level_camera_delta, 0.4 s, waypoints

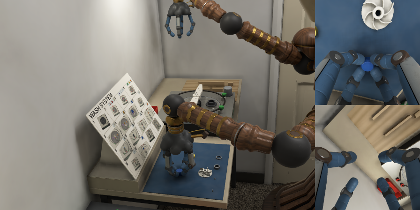R 90 463 1924, 0 100 0, -17 0 -99, 67, tips 0 -43 179, 44 0 178, 0 44 178, -44 0 178. L 9 795 1073, 0 100 0, 77 0 -64, 23, tips 0 21 178, 21 0 178, 0 -21 179, -21 0 178. Camera 1679, -4 43 90, 100 10 0

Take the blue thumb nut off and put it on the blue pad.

R500500500500500500501t500500500i500500500m500500500r500500500 L500503500500500500502t500501500i502500500m500499500r499500500
